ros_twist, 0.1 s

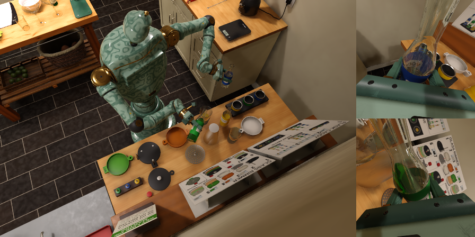R 559 48 161, 99 4 -10, 10 -19 98, 57. L 408 481 139, 73 58 -37, 63 -77 2, 57. Base. Camera 895 -412 1444, -33 29 -90, 66 76 0

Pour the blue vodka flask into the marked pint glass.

right_twist: {linear: {x: 0.000, y: 0.001, z: 0.006}, angular: {x: 0.00, y: 0.00, z: 0.00}}
right_gripper: {position: 0.047}
left_twist: {linear: {x: 0.001, y: 0.080, z: 0.005}, angular: {x: 0.11, y: 0.07, z: 0.06}}
left_gripper: {position: 0.047}
cmd_vel: {linear: {x: 0.000, y: 0.000}, angular: {z: 0.00}}
